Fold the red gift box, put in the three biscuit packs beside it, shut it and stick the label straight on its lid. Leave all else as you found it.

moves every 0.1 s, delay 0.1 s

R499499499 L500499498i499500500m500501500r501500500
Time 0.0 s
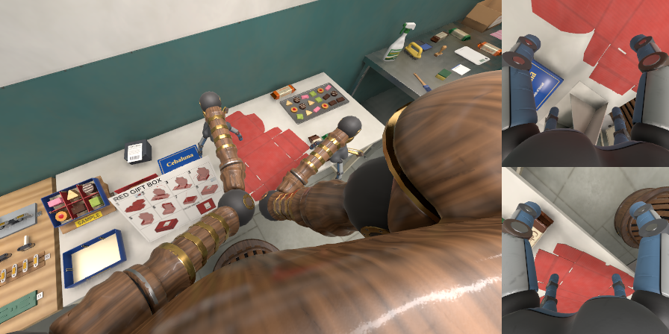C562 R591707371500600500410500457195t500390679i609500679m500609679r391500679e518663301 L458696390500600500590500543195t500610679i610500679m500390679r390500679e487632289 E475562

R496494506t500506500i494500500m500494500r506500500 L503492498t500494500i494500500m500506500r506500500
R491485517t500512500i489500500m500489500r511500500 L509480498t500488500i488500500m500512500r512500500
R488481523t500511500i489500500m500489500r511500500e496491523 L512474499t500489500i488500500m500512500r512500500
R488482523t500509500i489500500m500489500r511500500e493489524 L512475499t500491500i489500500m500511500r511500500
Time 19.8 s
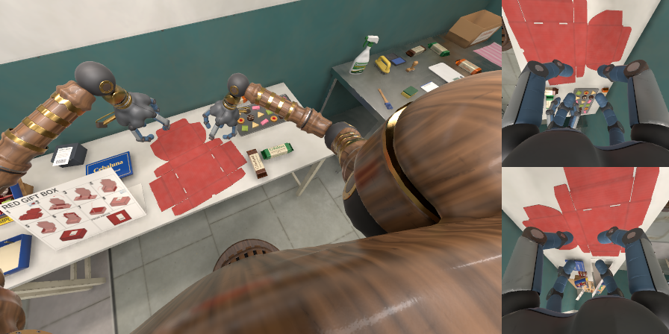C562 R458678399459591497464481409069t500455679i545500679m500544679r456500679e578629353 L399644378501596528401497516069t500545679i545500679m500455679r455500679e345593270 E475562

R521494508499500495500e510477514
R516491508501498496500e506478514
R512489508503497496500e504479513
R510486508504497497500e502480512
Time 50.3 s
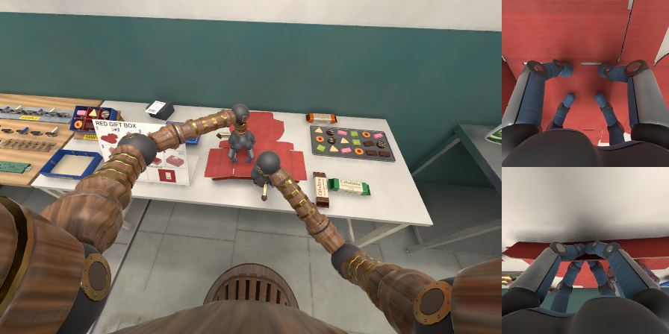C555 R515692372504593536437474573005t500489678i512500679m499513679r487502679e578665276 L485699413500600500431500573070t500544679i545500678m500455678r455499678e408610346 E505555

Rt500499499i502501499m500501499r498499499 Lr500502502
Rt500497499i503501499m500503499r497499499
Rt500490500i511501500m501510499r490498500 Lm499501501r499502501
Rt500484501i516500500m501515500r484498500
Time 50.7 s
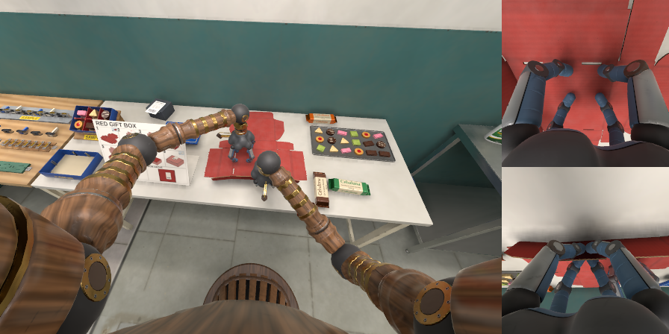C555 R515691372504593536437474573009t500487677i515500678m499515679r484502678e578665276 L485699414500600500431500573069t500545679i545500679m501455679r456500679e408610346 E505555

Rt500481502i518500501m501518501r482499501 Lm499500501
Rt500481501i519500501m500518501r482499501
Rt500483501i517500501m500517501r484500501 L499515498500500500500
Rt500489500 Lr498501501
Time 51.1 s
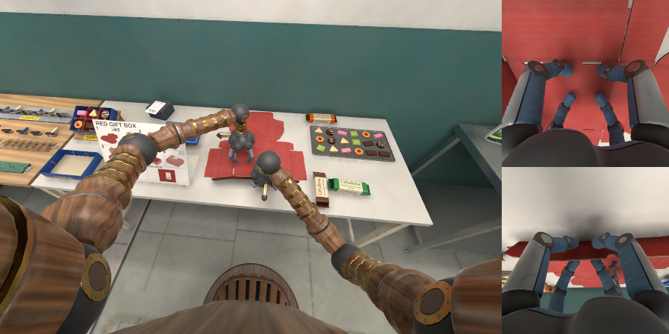C555 R515691372504593536437474573047t500466679i533500678m500533679r466500679e578665276 L485699414500600500431500573069t500545679i545500679m501456679r456500679e408610346 E505555

Rr494500500 Lm499500501
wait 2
Lm498500501
hold
R500499500 Lt500501501
R500497499 Lr497501502
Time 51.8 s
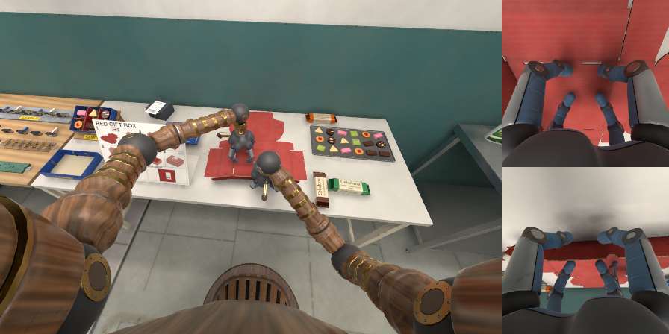C555 R515691371504593536437474574070t500455679i545500679m500545679r456500679e578665276 L485699413500600500432500573069t500545679i545500679m500455679r456500679e408610346 E505555

R500494498 Lm498499501
R499491496 Lt500501500r497501501
R499488495
R500483494
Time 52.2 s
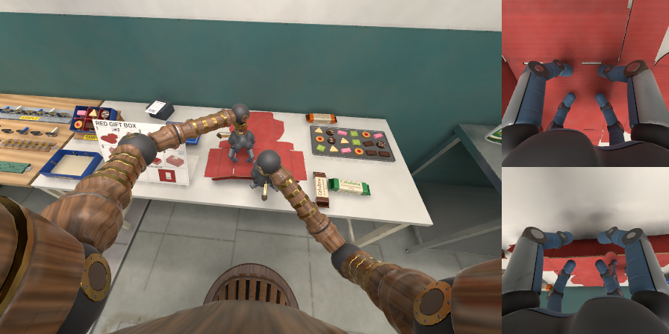C555 R515688370504593536437474573070t500455679i545500679m500545679r456500679e577665277 L485699413500600500432500573069t500545679i545500679m500455679r456500679e408610346 E505555

R500479492 Li500499501
R506483492501498503500e498504489
R516491495503494508500e487514460 Lr497501502
R523495497504493511500e472518445
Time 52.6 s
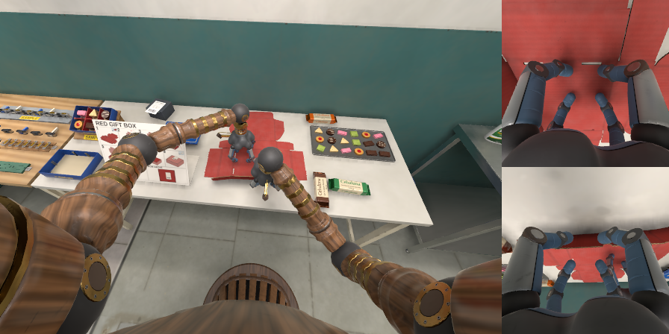C555 R516681367501593537437473572070t500455679i545500679m500545679r456500679e577665276 L485699413500600499432501573070t500545679i545500679m500455679r456500678e408610346 E505555

R523495497504494512500e459515448
R522495498504494511500e454510458 Lt500501501
R524496498505493511500 Lr496501502
R530496497506491514500
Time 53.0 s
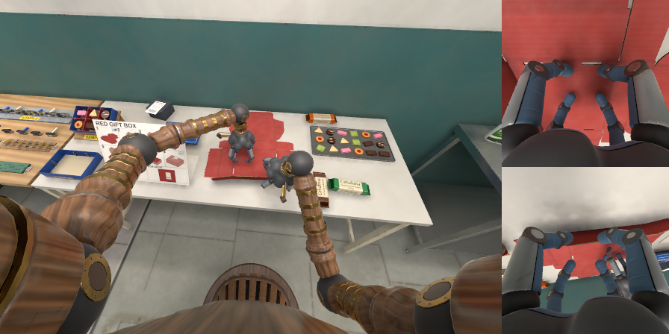C555 R525678367481589541436457563070t500455679i545500679m500545679r456500679e561672254 L485699414500600500432500573069t500545679i545500679m500456679r456500679e408610346 E505555

R537498498506490517500
R537506500507489518500
R532514503506490517500
R518520506504494510500 Lr496501502
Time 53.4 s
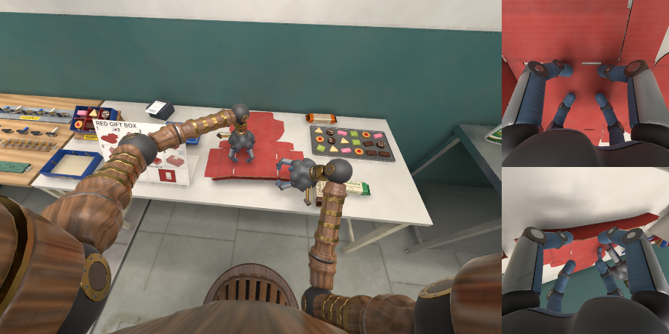C555 R538678366453577544441436549070t500455679i545500679m500545679r455500679e549672246 L485699414500600500432500573069t500545679i545500679m500455679r456500679e408610346 E505555

R505520509501497503500
R500510512500494500500
R503499515500490499500
R504494516500487499500
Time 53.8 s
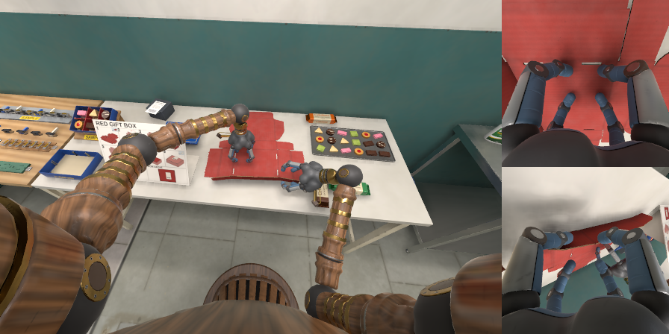C555 R542684370442570541443429541070t500455679i545500679m500545679r455500679e555672248 L485699414500600500432500573069t500545679i545500679m500455679r456500679e408610346 E505555

R502492517500486500500e564491528 Lm498498501
R497491519500484500500e564485533 Lr495501502
R494492520500483500500e558480539
R488491521500482500500
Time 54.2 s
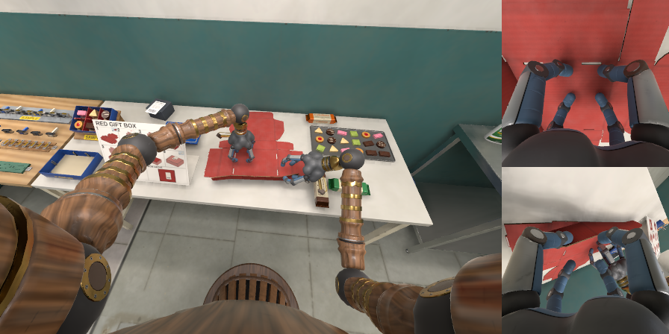C555 R543681377435571528435429528071t500454679i545500679m500545679r455500679e581669261 L485699414500600500432500573069t500545679i545500679m500455679r456500679e408610346 E505555

R483490520500481500500t500502499
R478491518501481501500
R474493515501483501500
R471495510500490500500
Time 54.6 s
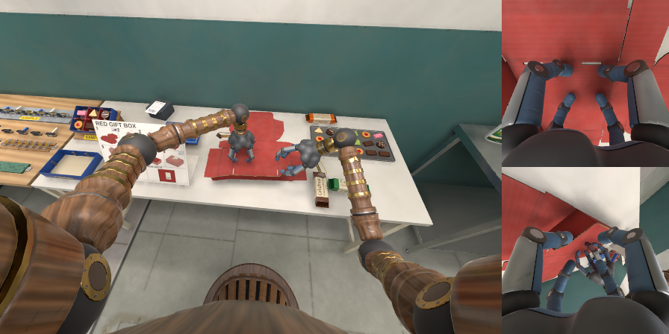C555 R535678385430571508430429508070t500455679i545500679m500545679r455500679e598658280 L485699413500600500432500573069t500544679i545500679m500455679r456500679e408610346 E505555

R472497507 Lt500502501
R482499503 Lr494501502
hold
Rt500501500
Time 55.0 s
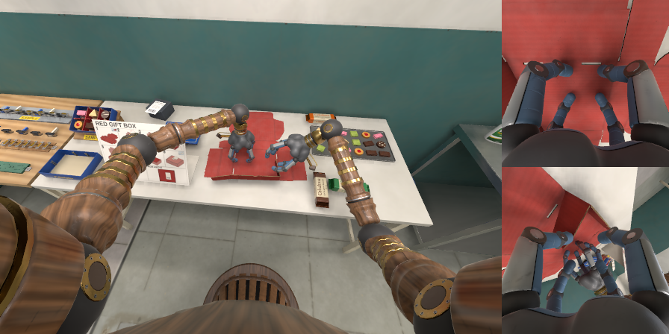C555 R525676388429571501429429502070t500455679i545500679m500545679r455500679e598654289 L485699413500600500432500573070t500544679i545500679m500455679r456500679e408610346 E505555

R500500500 Li499500500
hold
Lt500502500
R499501500
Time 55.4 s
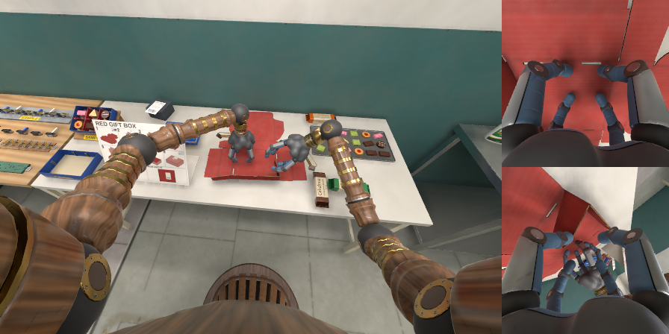C555 R525676388429571502429429502070t500455679i545500679m500545679r455500679e598654289 L485699413500600500432500573070t500544679i545500679m500455679r456500679e408610346 E505555

R498501501 Li499500501
Lt500502501
hold
hold
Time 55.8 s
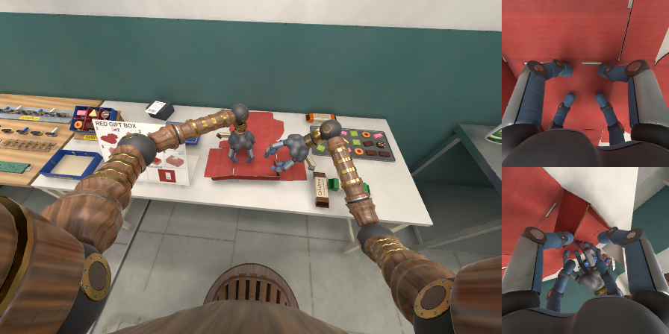C555 R525676388429571502429429502069t500456679i545500679m500545679r455500679e598654289 L485699413500600500432500573070t500545678i545500678m500455679r456500678e408610346 E505555

R487502497 Lr493501502
R474503494
R470504490t500500501 Lr493501503
R474505487e491507492
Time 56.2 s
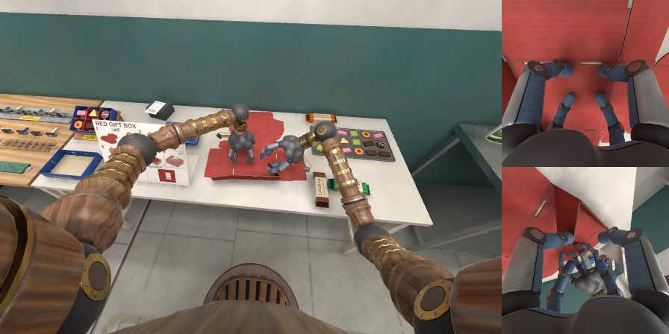C555 R518677386429571502429429502069t500456679i545500679m500545679r455500679e596655289 L485699413500600500432500573070t500545679i545500679m500455678r455500678e408610346 E505555

R480507484e492508489
R486506484
R490505487
R494504491t500500499
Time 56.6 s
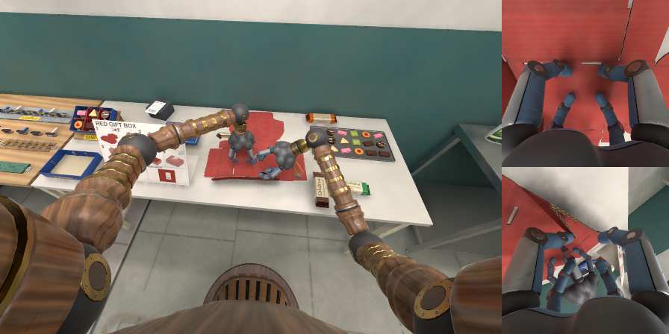C555 R510680379429571502429429502069t500456680i545500679m500545679r455500679e591659284 L485699413500600500432500573070t500545679i545500679m500455679r456500679e408610346 E505555

Lt500502502i499500502
R501500502
R506497509
R510494515t500499500
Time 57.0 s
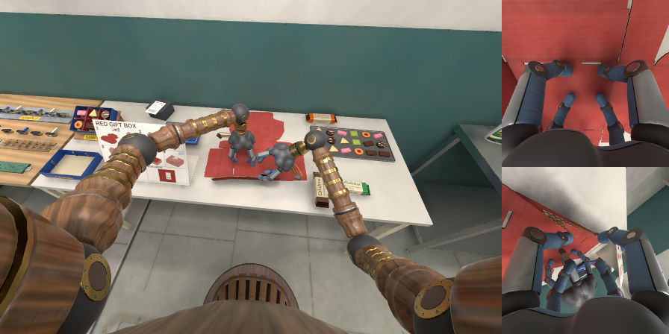C555 R509680379429571502429429502069t500456679i545500679m500545679r455500679e590660282 L485699413500600500432500573069t500544679i545500679m500455679r456500679e408610346 E505555

R517493517 Lt500503501m498498502
R523493517
R529495514 Lr492501503
R532496509 Li500500501
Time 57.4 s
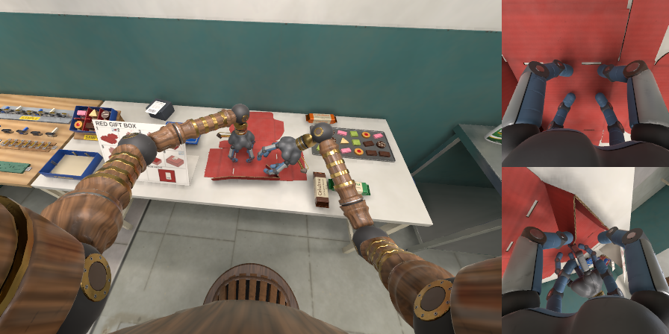C555 R518677386429571502429429502070t500455679i545500679m500545679r455500679e595656288 L485699413500600500432500573069t500545679i545500679m500456679r456500679e408610346 E505555

R533499502 Lt500503500m498497501
R531501496e511499492
R526503492e509502489
R520501492e506502491
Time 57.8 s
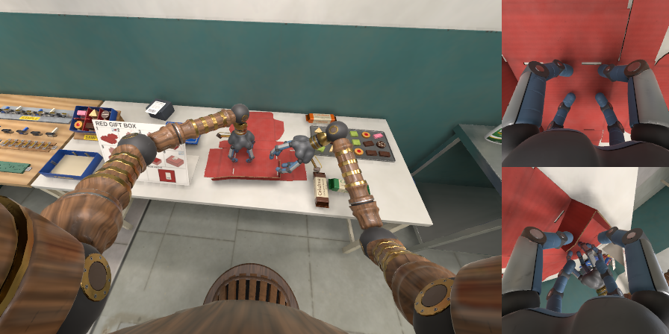C555 R532677386429570502430429502070t500455679i545500679m500545679r455500679e599654287 L485699413500600500432500573071t500546679i545500679m500455679r455500679e408610346 E505555

R515492499500500499500e508495502 Li500500501
R512484511500500497500 Lt500501500
R513489530500500493500
R514499546499500490500
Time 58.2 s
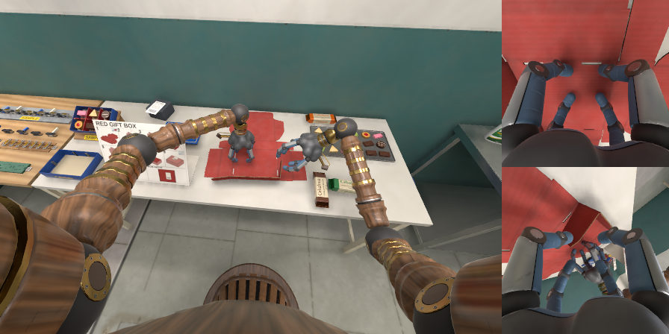C555 R539673389431573502427431502070t500455679i545500679m500545679r455500679e603653287 L485699413500600500432500573071t500546679i545500679m500456679r455500679e408611346 E505555

R515506552499500489500 Lt500500501
R514509553500500489500 Li500500501r492500503
R513510552501500489500 Lt500499501
R513512551501501489500e491461546 Lm498497501
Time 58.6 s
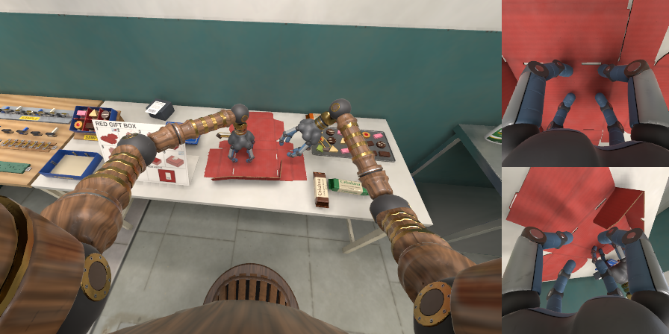C555 R546676411443582501418443502070t500455679i545500679m500545679r455500679e606637307 L485699413500600500432500573071t500546679i545500679m500455679r456500679e407610345 E505555

R513518549500501489500e485461543
R512522544501501489500e478465540
R507525529501501492500
R503525512 Lr491502503
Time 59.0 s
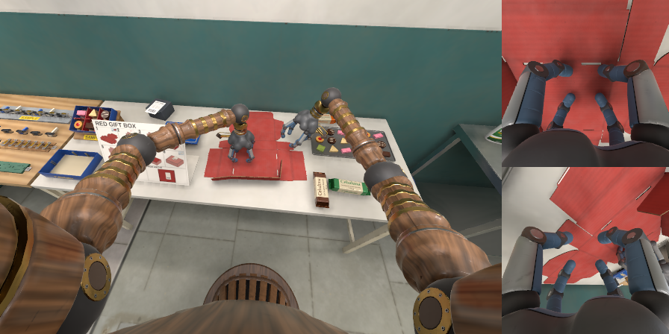C555 R551684431456590500410456502070t500455679i545500679m500545679r455500679e600620326 L485699413500600500432500573071t500545679i545499679m500454679r456499679e407610345 E505555

R501518502
Lt500500499m498498501
hold
Lt500499500m498498502
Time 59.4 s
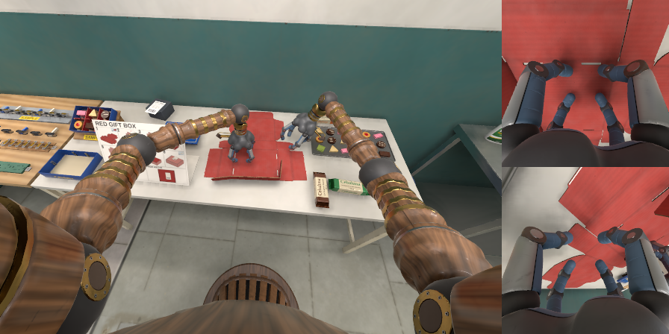C555 R552690432457590501410457502070t500455679i545500679m500545679r455500679e596619329 L485699413500600500432500573071t500545679i545500679m500455679r455500679e407610345 E505555

R499501500 Li501501501
R500506500 Lr491502503
R500511500
R498513499
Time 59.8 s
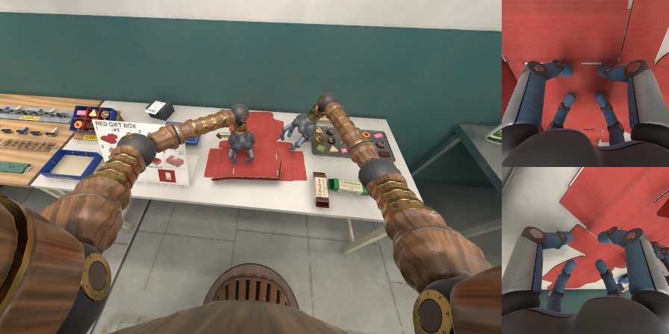C555 R552692433457590501410457503070t500455679i545500679m500545679r455500679e596619329 L485699413500600500432500573070t500545679i545500679m500455679r455500679e407610345 E505555

R496511499
R494507500
R493504501
R492502500
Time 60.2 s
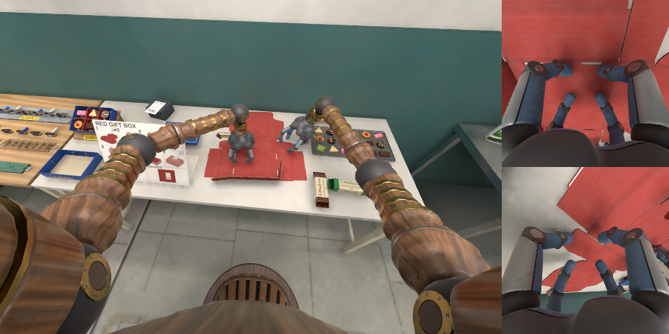C555 R550696433457590501410457503070t500456678i545500679m500545679r455500679e594620329 L485699413500600500432500573070t500545679i545500679m500455679r455500679e407610345 E505555

R490501500
R490499499t500501501
R491495499
R491489499t500505500
